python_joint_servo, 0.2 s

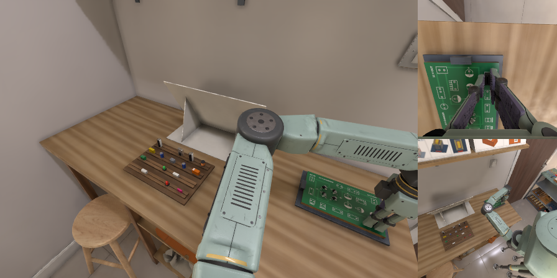R joints 11 103 91 94 78 87 14, 506 -461 43, 0 -1 -100, -87 49 -1, 10. Torso joints 619. Base. Camera 242 1 541, 78 1 -62, 1 -100 0
arm.servo_j([0.193, 1.790, 1.594, 1.645, 1.359, 1.525, 0.252])
arm.gripper.move(0.010)
torso.move(0.619)
base.move(0.000, 0.000, 0.000)

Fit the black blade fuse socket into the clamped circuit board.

arm.servo_j([0.191, 1.786, 1.593, 1.642, 1.355, 1.525, 0.257])
arm.gripper.move(0.025)
